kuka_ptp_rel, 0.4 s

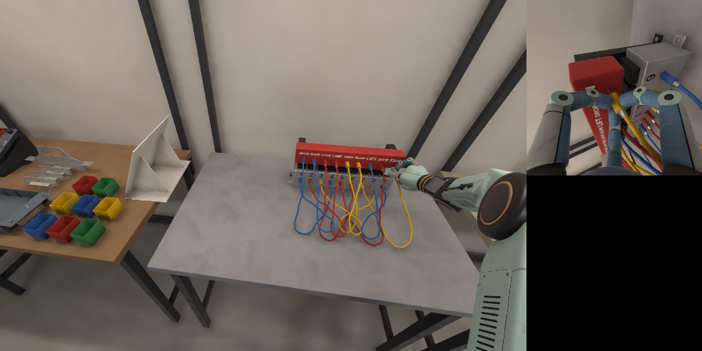R joints 24 51 76 -70 -40 -94, 768 -189 1031, 89 25 -38, -45 49 -75, 12, tips 0 -11 129, 14 9 131, -12 8 131. Torso joints 305. Base. Camera 52 222 1565, 75 11 -66, 14 -99 0

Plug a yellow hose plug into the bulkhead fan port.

PTP_REL {A1 -0.26, A2 0.88, A3 -1.48, A4 0.24, A5 0.30, A6 0.39}
GRIP(0.0)
SET_thumb({thumb_x 0.0, thumb_y -1.9, thumb_z 1.5})
SET_middle({middle_x -0.8, middle_y 0.6, middle_z 1.5})
